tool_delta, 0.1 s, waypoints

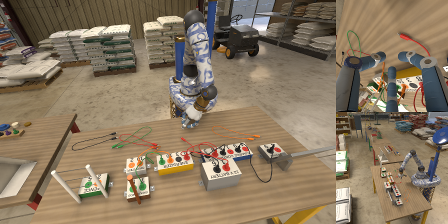R 66 581 649, -42 90 13, 39 30 -87, 28, tips 0 -22 147, 19 11 146, -19 11 146. Base. Camera 714, -3 60 80, 100 6 0

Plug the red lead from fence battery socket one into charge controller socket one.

R511507505529488453501t500500501i500500501m499500500 B500500500
